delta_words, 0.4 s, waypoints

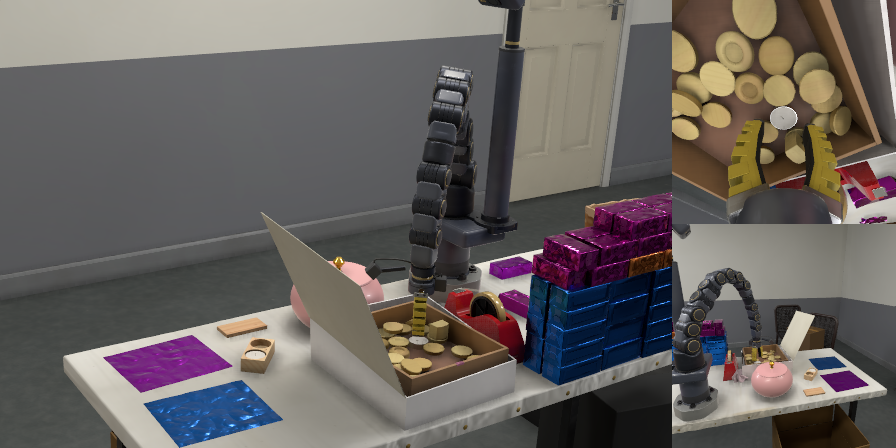R 190 810 1762, -1 100 0, 9 0 100, 43. Camera 894, 1 33 94, 100 -4 0

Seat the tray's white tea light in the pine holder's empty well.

R right 2 down 29 near 1 cw 4 close 1
